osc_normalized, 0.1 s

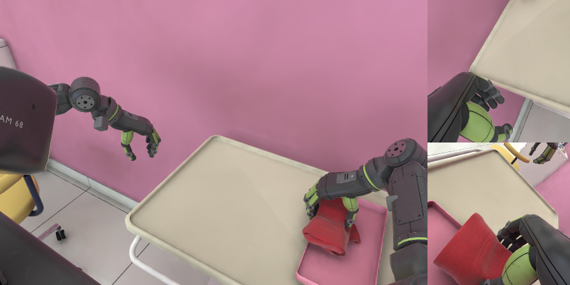R 567 -236 828, 1 0 -100, -17 99 0, 60, tips 16 1 124, 21 77 126, 4 75 125, -12 72 122, -27 72 110. L 486 257 863, 0 0 -100, -81 58 0, 34, tips 15 -22 125, 21 -71 125, 4 -71 125, -12 -72 122, -28 -74 109. Base. Camera 23 -250 1381, 70 42 -58, 52 -85 1

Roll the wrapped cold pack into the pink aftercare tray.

[0.000, -0.066, -0.046, 0.000, 0.000, 0.000, 0.06, 0.000, 0.000, 0.000, 0.000, 0.000, 0.000, 0.000, 0.000, 0.000, 0.000, 0.000, 0.000, 0.000, 0.000, 0.000, 0.000, 0.000, 0.000, 0.000, 0.000, 0.000, 0.29, 0.000, 0.000, 0.000, 0.000, 0.000, 0.000, 0.000, 0.000, 0.000, 0.000, 0.000, 0.000, 0.000, 0.000, 0.000, 0.000, 0.000, 0.000]
